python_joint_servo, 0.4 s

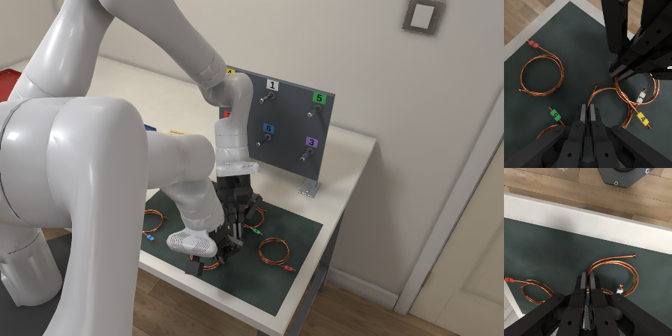R joints 64 46 9 81 5 42 164, 420 177 29, 25 9 -96, -70 70 -12, 3. L joints 6 40 16 102 -41 59 -40, 487 232 28, -12 -42 -90, -97 26 1, 3. Camera 205 -308 687, 39 68 -62, 88 -47 5
right.servo_j([1.122, 0.807, 0.155, 1.406, 0.085, 0.726, 2.858])
right.gripper.move(0.003)
left.servo_j([0.111, 0.694, 0.278, 1.777, -0.713, 1.022, -0.702])
left.gripper.move(0.003)

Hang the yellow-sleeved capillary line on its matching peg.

right.servo_j([1.123, 0.807, 0.156, 1.407, 0.086, 0.725, 2.858])
right.gripper.move(0.018)
left.gripper.move(0.000)
